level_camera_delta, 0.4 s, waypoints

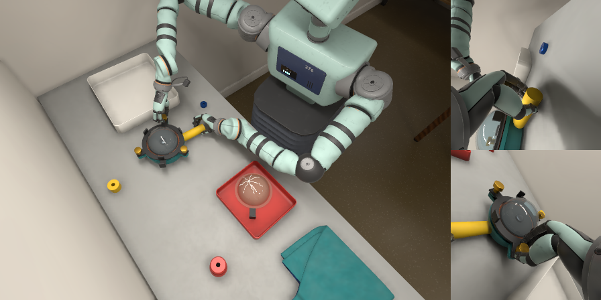R -229 893 636, 1 100 1, -43 2 -90, 18, tips 14 26 104, 18 56 105, 3 57 106. L -93 956 623, -54 84 -1, 56 35 -75, 25, tips 11 -20 104, 17 -58 105, 2 -58 105. Base. Camera 979, 1 88 48, 100 -1 0

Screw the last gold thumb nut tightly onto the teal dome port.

R497501499500594502485t500514495i499489496m501492498 L500500499500499500485t512448462i502538478m502524489 B500500500
